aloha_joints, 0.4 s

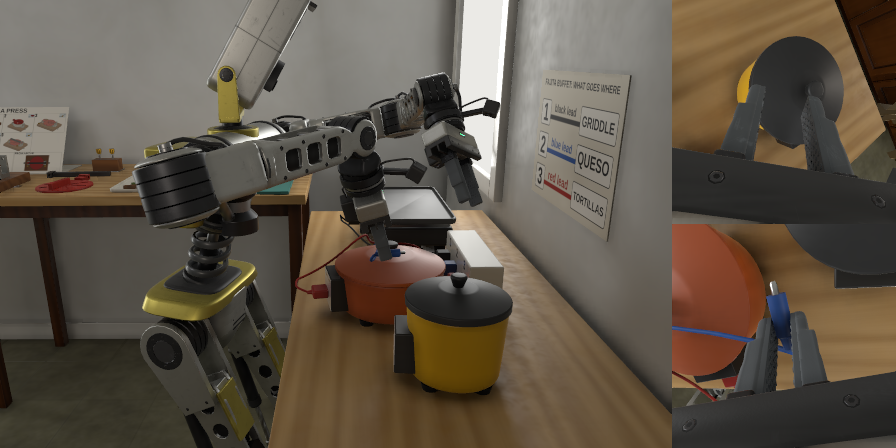R joints 110 61 -95 125 -77 74 -134, 386 -165 194, 19 29 -94, 33 -92 -22, 12. L joints 101 12 -79 82 86 -68 53, 517 -103 279, 37 -51 -78, -44 -84 33, 30. Torso joints 412. Base. Camera 552 -1026 504, -27 92 -29, 96 28 -1
[1.766, 0.201, -1.381, 1.435, 1.507, -1.179, 0.917, 0.28, 1.928, 1.070, -1.665, 2.176, -1.350, 1.299, -2.341, 0.11, 0.412, 0.000, 0.000, 0.000]

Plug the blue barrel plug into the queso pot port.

[1.767, 0.200, -1.381, 1.434, 1.505, -1.179, 0.916, 0.28, 1.934, 1.096, -1.672, 2.203, -1.375, 1.329, -2.327, 0.00, 0.412, 0.000, 0.000, 0.000]
